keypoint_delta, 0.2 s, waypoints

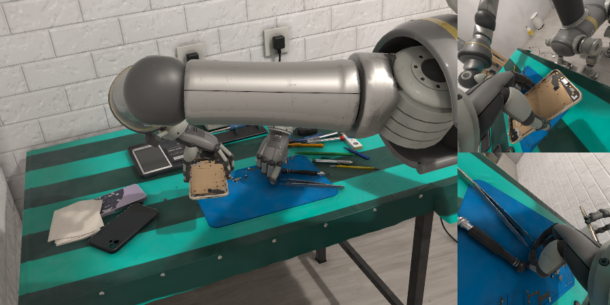R 46 634 987, -17 98 6, -31 0 -95, 0, tips 15 33 90, 15 50 91, 5 37 55, -8 34 49, -18 34 45. L -96 531 870, 0 100 1, -100 0 -10, 72, tips 12 4 104, 20 -81 105, 6 -82 105, -8 -36 47, -18 -35 42. Camera 636, -5 48 87, 100 10 0

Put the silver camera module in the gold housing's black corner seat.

R498495501502500498502500498t501503499i500497499m500501500r500500500l500500500 L500500500514500502485500499t503470500i499518501m500510500r500501501l500500500
